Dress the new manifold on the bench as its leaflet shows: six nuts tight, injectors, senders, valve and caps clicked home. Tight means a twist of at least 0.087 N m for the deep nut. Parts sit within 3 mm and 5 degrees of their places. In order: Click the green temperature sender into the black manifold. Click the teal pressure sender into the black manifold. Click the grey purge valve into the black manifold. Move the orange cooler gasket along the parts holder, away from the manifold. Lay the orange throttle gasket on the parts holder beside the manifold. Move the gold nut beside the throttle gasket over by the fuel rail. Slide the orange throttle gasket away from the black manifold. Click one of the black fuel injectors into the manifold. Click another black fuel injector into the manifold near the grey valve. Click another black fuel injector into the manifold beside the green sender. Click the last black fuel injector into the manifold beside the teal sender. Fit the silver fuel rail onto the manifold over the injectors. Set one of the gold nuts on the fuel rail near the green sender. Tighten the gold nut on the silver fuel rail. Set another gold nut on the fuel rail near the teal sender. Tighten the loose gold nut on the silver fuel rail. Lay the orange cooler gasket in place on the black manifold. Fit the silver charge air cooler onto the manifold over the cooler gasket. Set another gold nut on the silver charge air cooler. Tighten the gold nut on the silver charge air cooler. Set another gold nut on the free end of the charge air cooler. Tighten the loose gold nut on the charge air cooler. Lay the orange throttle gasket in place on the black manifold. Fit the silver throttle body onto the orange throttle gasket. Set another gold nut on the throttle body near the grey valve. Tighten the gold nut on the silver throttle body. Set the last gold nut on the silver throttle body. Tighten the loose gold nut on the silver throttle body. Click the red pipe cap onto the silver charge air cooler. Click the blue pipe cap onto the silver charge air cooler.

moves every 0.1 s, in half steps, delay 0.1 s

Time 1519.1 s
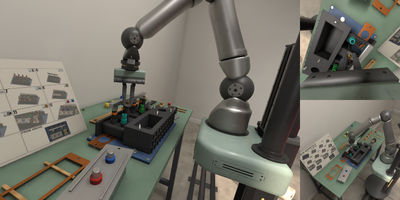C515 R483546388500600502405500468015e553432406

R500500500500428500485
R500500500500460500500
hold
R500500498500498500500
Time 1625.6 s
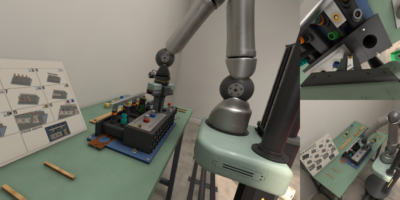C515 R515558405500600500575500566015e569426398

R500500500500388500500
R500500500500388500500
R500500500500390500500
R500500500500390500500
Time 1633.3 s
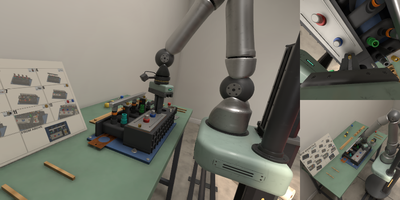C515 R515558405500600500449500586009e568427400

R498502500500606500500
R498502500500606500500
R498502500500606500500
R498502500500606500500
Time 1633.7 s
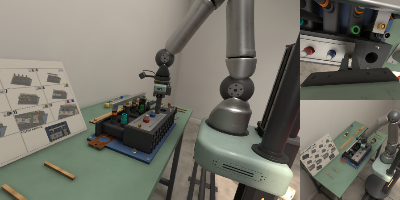C515 R515558405500600500525500597009e568427399

R498502500500608500500
R498502500500608500500
R498502500500606500500
R498502500500606500500
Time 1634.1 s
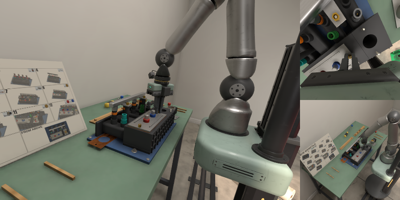C515 R515558405500600500587500550009e568427398

R498502500500608500500
R500502500500608500500
R500502500500606500500
R500502500500606500500
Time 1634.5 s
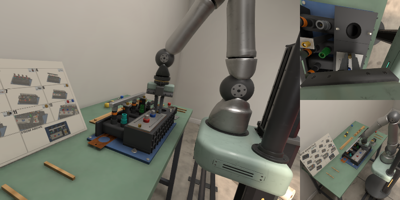C515 R515558405500600500596500472009e568426397

R500502500500602500500
R500502500500588500500
R500502500500570500500
R500502500500540500500
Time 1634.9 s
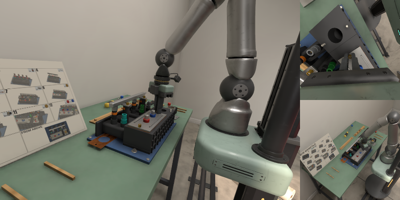C515 R515558405500600500555500417009e568426396

R500502500500514500500
hold
hold
R500502500500534500500
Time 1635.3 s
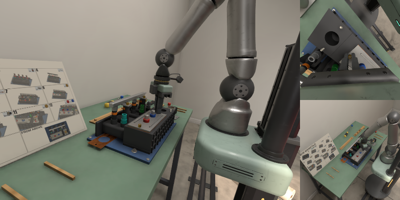C515 R515558405500600500545500411009e568426396

R500502500500564500500
R500502500500548500500
hold
hold
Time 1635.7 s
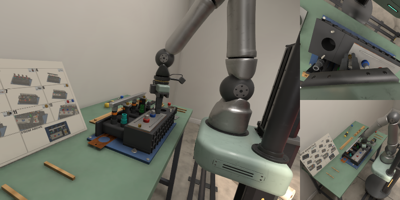C515 R515558405500600500516500401009e568426395

hold
R500502500500500500510
R500502500500500500506
hold
hold
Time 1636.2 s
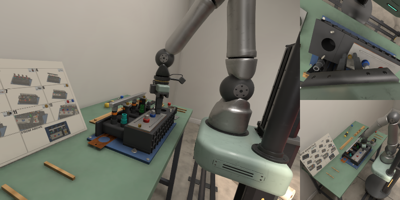C515 R515558405500600500515500401015e568426395

R500502500500482500500
R500502500500448500500
R500502500500420500500
R502502500500406500500
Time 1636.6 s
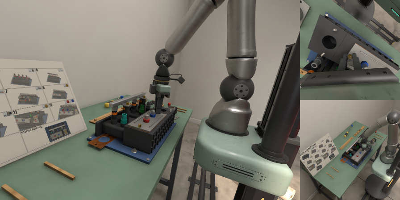C515 R515558405500600500532500405015e568426395

R500502500500400500500e499500512
R500502500500398500500
R500502500500398500500
R502502500500398500500
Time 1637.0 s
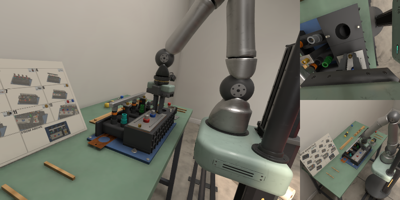C515 R515558405500600500588500452015e568426397

R501502502500398500500
R500502500500398500500
R498502500500408500500
R500502500500422500500
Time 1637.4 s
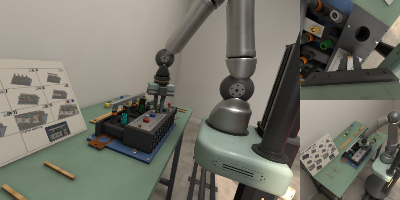C515 R515558405500600500596500527015e568426398

R500502502500446500485
hold
hold
R498502500500500500500
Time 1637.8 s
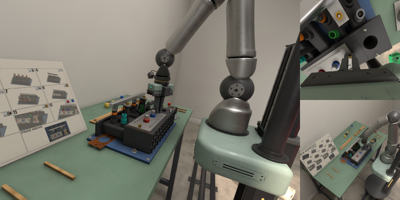C515 R515558405500600500578500563009e568426398

hold
hold
R498502500500536500500
R498502500500566500500
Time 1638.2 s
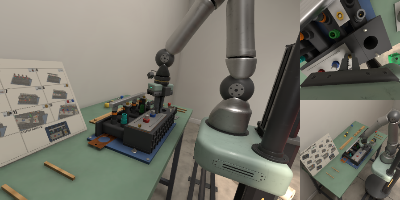C515 R515558405500600500578500563009e568426398

R498502500500550500500
hold
R498502500500506500500
hold
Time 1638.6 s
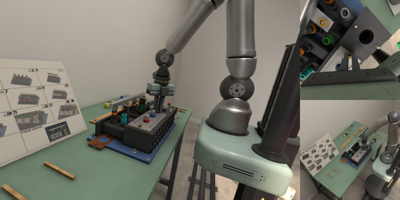C515 R515558405500600500593500537009e568426398

R498502500500502500510
R498502500500502500505
hold
R500502500
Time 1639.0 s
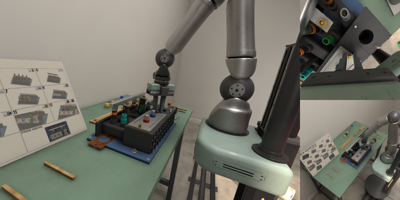C515 R515558405500600500593500536014e568426398

hold
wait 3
R500502500500502500486
hold
hold
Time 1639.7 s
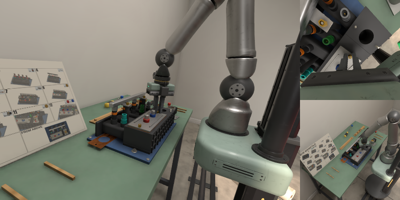C515 R515558405500600500593500536010e568426398

hold
R498502500500520500500
R498502500500552500500
R498502500500558500500
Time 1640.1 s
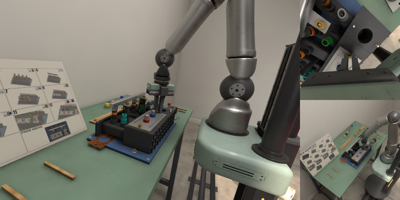C515 R515558405500600500597500526010e568426398

R498502500500534500500
hold
hold
R498502500500500500510
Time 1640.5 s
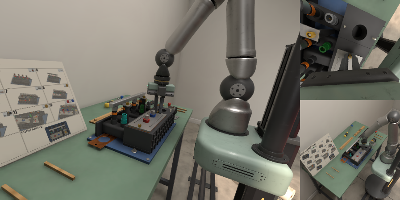C515 R515558405500600500600500505010e568426397

R498502500500500500505
hold
hold
hold
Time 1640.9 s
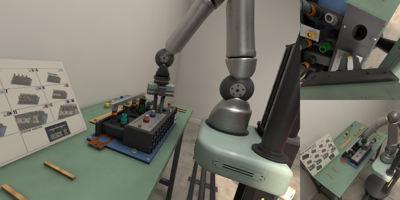C515 R515558405500600500600500505015e568426397

hold
R496482499
R490462500
R467446499
R438438494
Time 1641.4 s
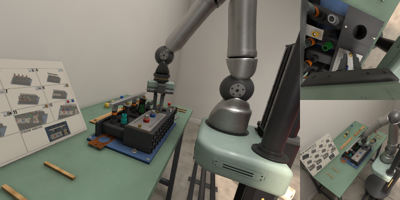C515 R514554405500600500600500505015e571426396

R417442478500496500500
R410450465502488500540
R412466455502464499540
R419478450505438497540
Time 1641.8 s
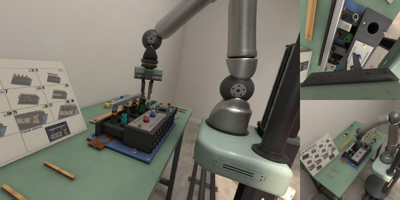C515 R498542400500600501600500509029e568426396

R428490448505422495500
R436496448506416493500
R443502452506414493500e440524513
R448506451504414493500
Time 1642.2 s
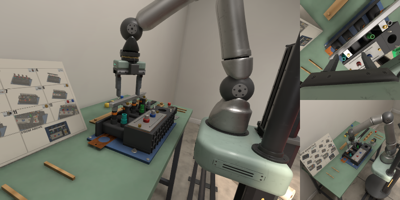C515 R482539389503600505580494560069e555430397

R453510454502416490500
R456514453503416488500
R459518456503416488500
R461522458503416488500
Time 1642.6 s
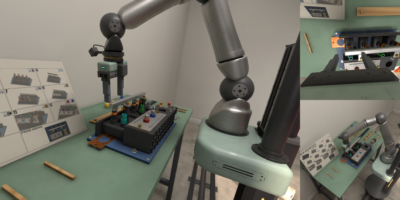C515 R471541379505599511527488596069e541436399

R464524461501416486500
R468528462502416484500
R471534465500416484500
R475538467500416482500e444550503
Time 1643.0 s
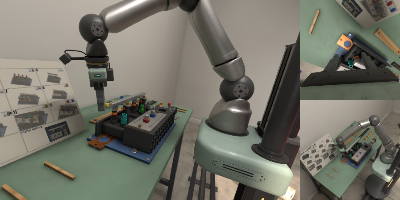C515 R463546370508598516463488592069e528445399

R478542472500418482500
R483548477498426483500
R496562483499448487500
R508572492499472494500
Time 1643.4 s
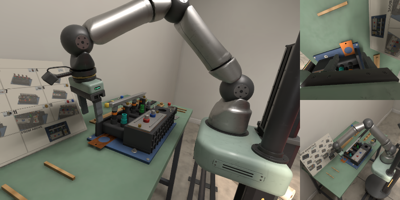C515 R458555364510597521415497553069e517456399

R517564498499488498500
R519546505
R513524505
hold
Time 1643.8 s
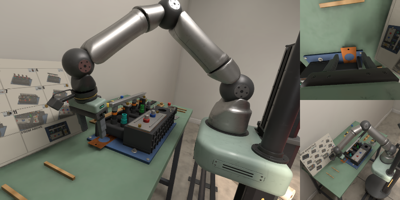C515 R461568363510597522409500541069e512461399

hold
hold
R501512502
R505526505
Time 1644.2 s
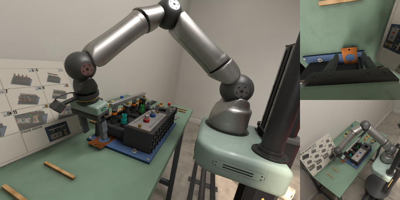C515 R461570363510597522409500542069e512461399

R506534508
R505532505
R503528503
R501522502e491514504
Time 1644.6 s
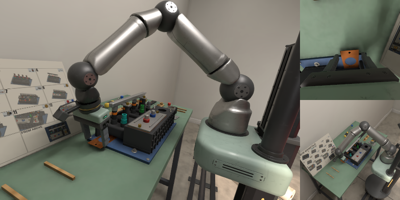C515 R462577364510597522409500542069e510463399

R501514502e493510504
Re498502501
hold
R500500500500500500460
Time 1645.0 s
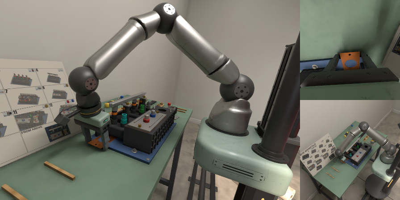C515 R463579365510597522409500542069e509465399

R500500500500500500460
R500500500500500500460
R500500500500500500490
R500500500500500500490
R500500500500500500490
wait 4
R494500488
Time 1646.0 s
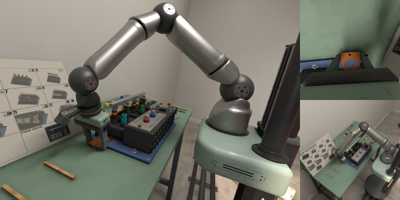C515 R463579365510597522409500542059e509465399

R489500477
R488500473
R488498471
R488500471
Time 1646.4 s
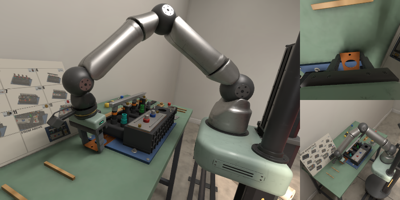C515 R461579360510597522409500542059e508467397

R486500470
R486500470
R488498473
R489496475
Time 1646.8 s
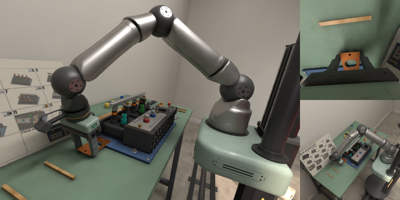C515 R458579354510597522409500542059e506470392

R490488481
R487472487
R478450491
R469420493e510484502
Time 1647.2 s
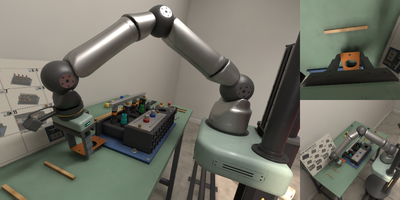C515 R455574350510597522409500542059e505470390

R464394498e514478503
R469382511500504500500e521468505
R479380520500510502500e527462508
R490382535499526504500e533456518
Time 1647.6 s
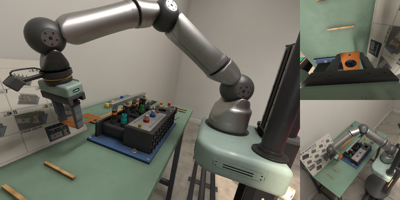C515 R448551351510597521410500544059e508465390

R499386547497542503500
R510396562495552503500
R520404572495556503500
R532416583495554503500
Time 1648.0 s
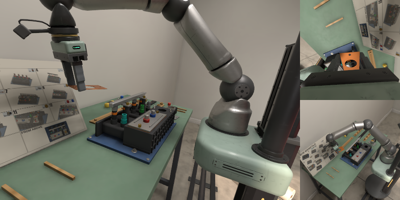C515 R449527362513598515429499570059e517455396

R540428592498552501500
R549444600498550500500
R554458603499548498500
R562472605499546498500
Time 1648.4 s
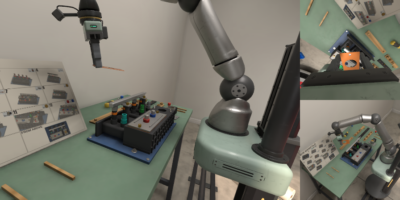C515 R458512383516599506462500592059e532443404

R566488604499544498500e572466527
R573504601499542496500
R576518596499542494500
R580530587499542496500
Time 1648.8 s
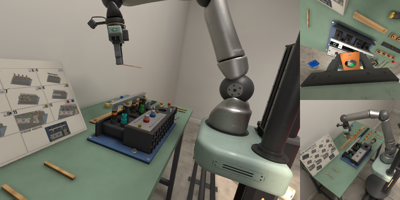C515 R473511405519598499495502600059e549435410

R584544581501542496500
R584560569501540494500
R581572556500538492500
R581582541499532494500
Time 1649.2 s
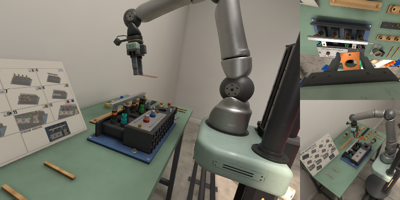C515 R492522421521597492526502597059e560430410

R578590528501522496500
R573596513500512498500
R565596503500504498500
R550578495
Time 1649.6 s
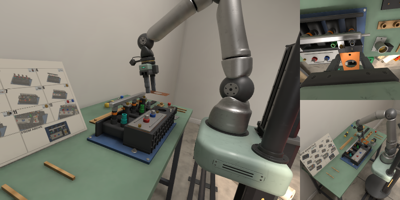C515 R508543427523597489540501592059e563430411

R531552491
R514526493
hold
hold
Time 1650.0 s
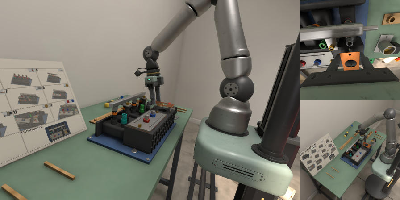C515 R514553425523597489540501592059e561431414

hold
R500508500502500500500
R500516498
R500520498502500500500
R500520500
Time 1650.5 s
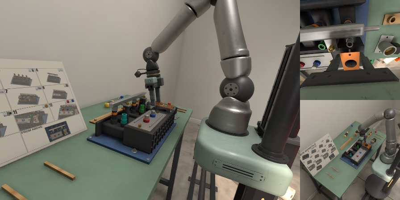C515 R514555425523597490540500592059e560431414

R500518500
R500516500
R500510500e497504512
hold
